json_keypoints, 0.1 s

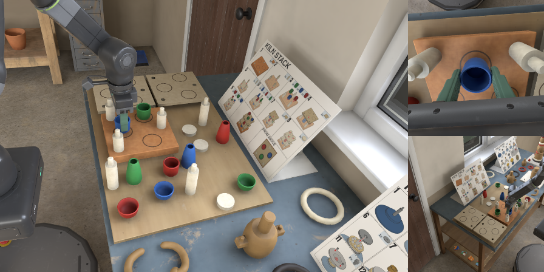R 408 158 83, 0 0 -100, -13 99 0, 47. Base. Camera 386 -615 724, 27 70 -66, 96 -25 13
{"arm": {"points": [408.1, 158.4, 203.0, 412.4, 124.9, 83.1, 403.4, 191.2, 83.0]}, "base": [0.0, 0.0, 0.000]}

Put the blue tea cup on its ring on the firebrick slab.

{"arm": {"points": [406.7, 156.9, 197.5, 411.0, 127.5, 77.4, 403.0, 186.9, 77.6]}}
